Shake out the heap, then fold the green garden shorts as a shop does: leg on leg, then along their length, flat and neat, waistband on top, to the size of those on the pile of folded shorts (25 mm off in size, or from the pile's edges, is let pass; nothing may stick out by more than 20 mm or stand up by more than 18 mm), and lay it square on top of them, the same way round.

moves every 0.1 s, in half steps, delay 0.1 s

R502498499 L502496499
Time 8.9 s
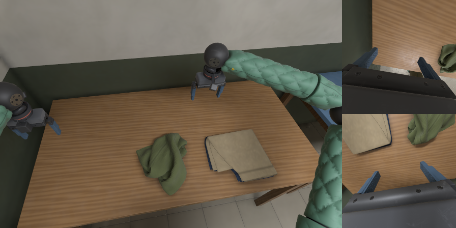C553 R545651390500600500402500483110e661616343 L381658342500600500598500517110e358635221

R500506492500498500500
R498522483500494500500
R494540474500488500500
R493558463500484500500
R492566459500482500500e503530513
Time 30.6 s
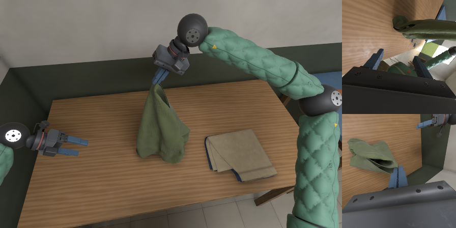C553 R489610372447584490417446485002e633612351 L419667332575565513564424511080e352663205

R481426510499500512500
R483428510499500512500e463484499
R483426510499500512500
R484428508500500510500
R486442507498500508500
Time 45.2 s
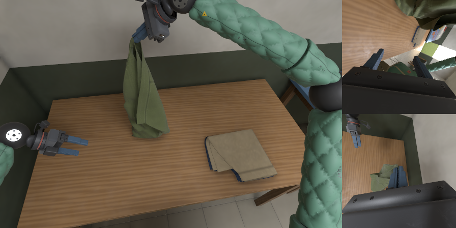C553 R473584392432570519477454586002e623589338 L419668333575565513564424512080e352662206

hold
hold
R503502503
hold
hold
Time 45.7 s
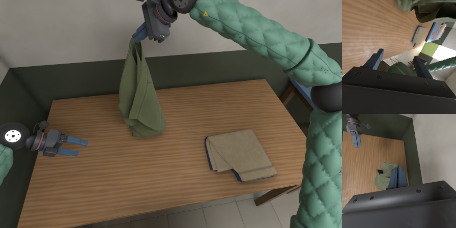C553 R474583390432570519476454586002e623588338 L419667332575565513564424511080e352663205

hold
hold
hold
hold
hold
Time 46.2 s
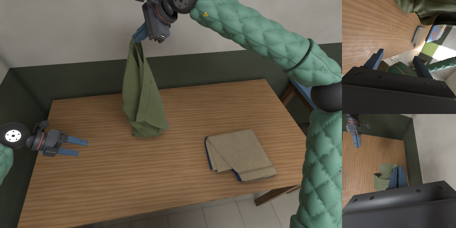C553 R474583390432570519476454586002e623588337 L419667332575565513564424511080e352663205

R502496499
hold
hold
hold
hold
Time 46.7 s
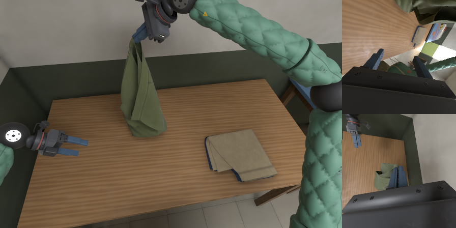C553 R473583390432570519476454586002e623588338 L419667332575565513564424511080e352663205

hold
hold
hold
hold
hold
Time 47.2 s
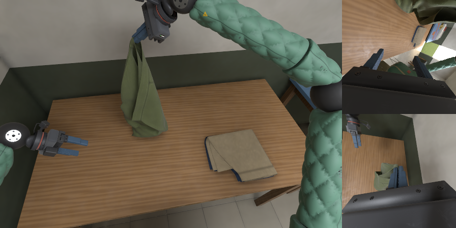C553 R474584390432570519476454586002e623588338 L419667332575565513564424511080e352663205

hold
hold
hold
hold
hold
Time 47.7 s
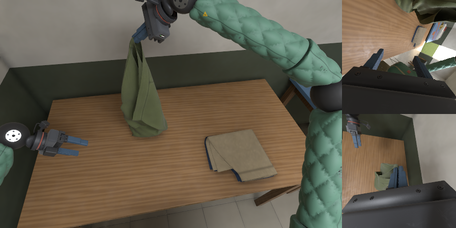C553 R474583390432570519476454586002e623588338 L419667332575565513564424511080e352663205

hold
hold
hold
hold
hold
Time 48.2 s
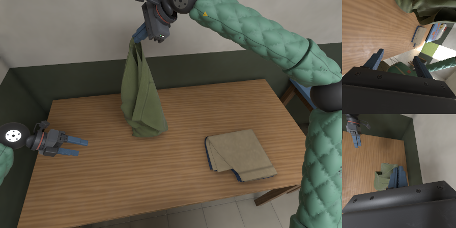C553 R474584390432570519476454586002e623588338 L419667332575565513564424511080e352663205

hold
hold
hold
hold
hold
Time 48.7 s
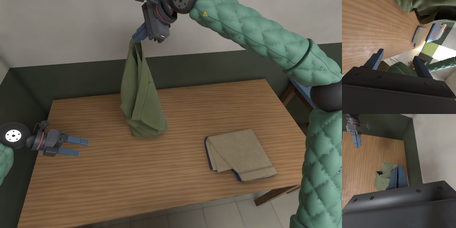C553 R474583390432570519476454586002e623588338 L419667332575565513564424511080e352663205

hold
hold
hold
hold
hold
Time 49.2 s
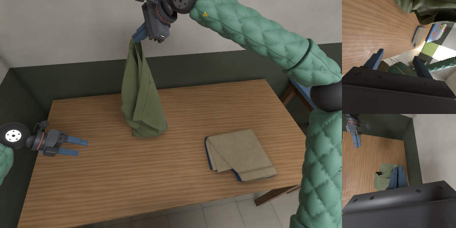C553 R474584390432570519476454586002e623588338 L419667332575565513564424511080e352663205

L513496505507500498476
L523496516514500495500
L534496527520498493500
L543496533527498490500
L547498536530498489500
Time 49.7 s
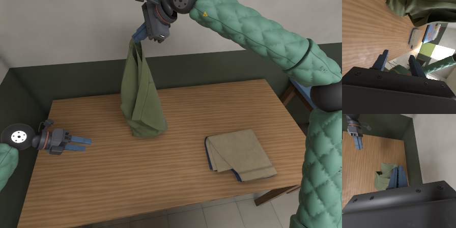C553 R474583390432570519476454586002e623588338 L424667337578559521560420502056e352663206

L547496536530498489500
L547496536530498489500
L547496536532498489500e501486519
L545494534530498489500e501486521
L545492534530498489500
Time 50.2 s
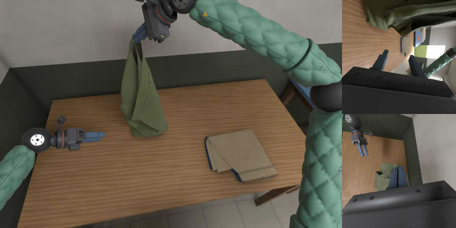C553 R474584390432570519476454586002e623588337 L438667348583541537551417478056e352661209

L547496536530500489500
L545494534530500489500
L544494531528498488500e501504537
L540494529528498488500e501516539
L534496523521500491500e501520539
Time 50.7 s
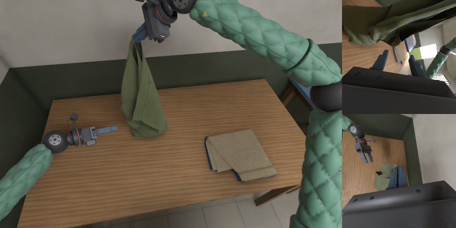C553 R474584390432570519476454586002e623588337 L449666358586521546543421456056e352662216

L525496514514500495500e500524533
L518494511511498497500e499528522
L514494510511498497500e500530525
L517496508509500496500e500528525
L517496508509500496500e500530525
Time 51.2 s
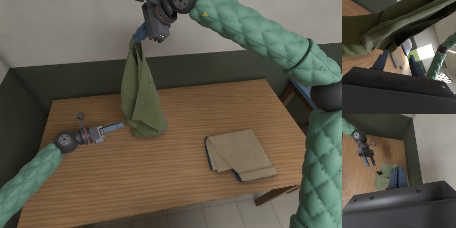C553 R474583390432570519476454586002e623588337 L454666362587513548540424448056e352667221

Re483512510 L518496511511500497500e502536527
Re485508511 L519496513511500497500e503542530
L518496511509498496500e504540526
L509496504507498498500e503524519
hold
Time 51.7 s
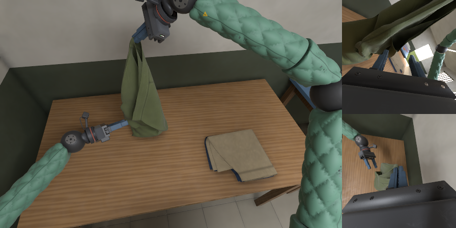C553 R473584390432570519476454586002e623589338 L457666365586505550538428442056e352677226

hold
hold
hold
hold
hold
hold
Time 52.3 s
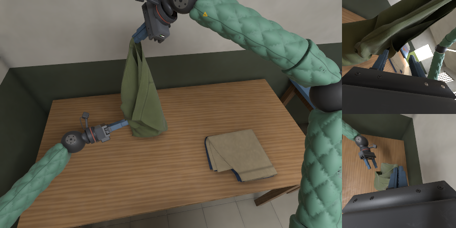C553 R474584390432570519476454586002e623589338 L457666365586505550538428442056e352677226

hold
hold
hold
hold
hold
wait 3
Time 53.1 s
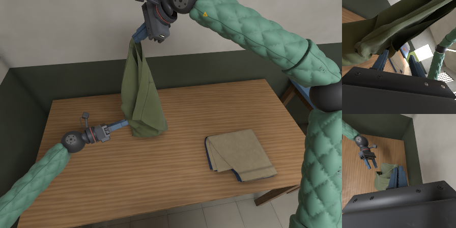C553 R474583390432570519476454586002e623589338 L457666365586505550538428441056e352677226

hold
hold
hold
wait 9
L512496503
L520498509
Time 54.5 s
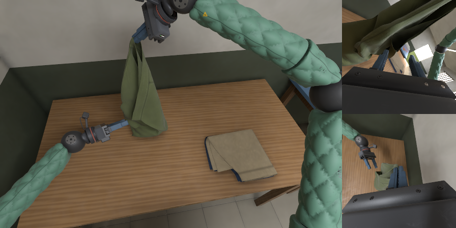C553 R474583390432570519476454586002e623589338 L458666365586505550538428441056e353677227

L532498514e508522543
Re488504507 L536498519e508530549
L540498520e510532550
L538496520500500500500e511528548
L534500514
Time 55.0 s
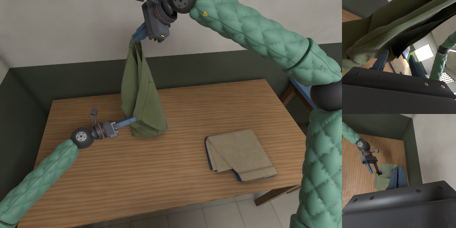C553 R473583390432570519476454586002e623588338 L467666371587505550538428442056e354682237

L524498510
L513494505
hold
L502498499500500500500
hold
